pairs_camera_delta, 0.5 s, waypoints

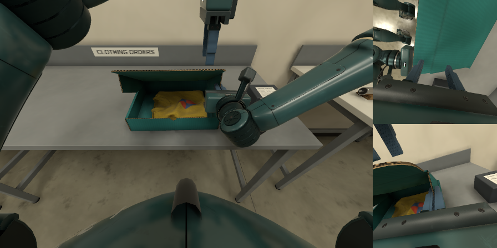R 105 -120 424, -1 -62 79, 100 2 3, 2. L 58 -184 344, 0 70 71, -3 -71 70, 55. Base. Head 0 45. Camera 362, 0 -71 -71

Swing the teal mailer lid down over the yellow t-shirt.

R: position x=+0 y=+0 z=+0 rotation rx=+0.5 ry=+0.0 rz=+0.1 grip=-2 | L: position x=+4 y=+7 z=+1 rotation rx=+0.1 ry=+0.0 rz=-0.1 | base forward=+0 left=+0 turn_left=+0.0
